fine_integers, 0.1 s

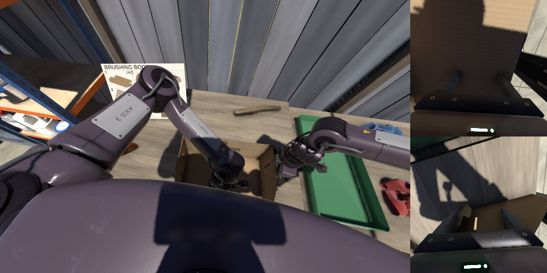R 343 -251 101, 2 0 -100, -99 14 -2, 101. L 230 -27 15, 0 0 -100, -100 -6 0, 90. Base. Camera 120 11 680, 49 10 -87, 19 -98 0
34279,-25122,10059,-20464,23638,-216,10055,22996,-2656,1478,-22910,21489,-8,8976,0,0,0

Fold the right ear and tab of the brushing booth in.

33162,-24744,9986,-21373,22812,-184,9997,23089,-2594,662,-22897,21423,-103,9004,-4,-13,-2
